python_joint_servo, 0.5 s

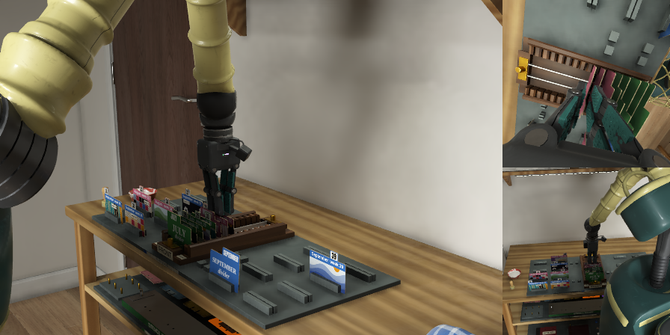R joints 140 5 15 112 -27 -32 -37, 682 -126 101, 0 0 -100, -94 35 -1, 13. Torso joints 603. Camera -486 -1029 541, 80 56 -24, 57 -82 -2
arm.servo_j([2.437, 0.088, 0.264, 1.960, -0.469, -0.552, -0.653])
arm.gripper.move(0.013)
torso.move(0.603)

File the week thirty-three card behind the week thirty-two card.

arm.servo_j([2.484, 0.079, 0.307, 1.936, -0.438, -0.628, -0.646])
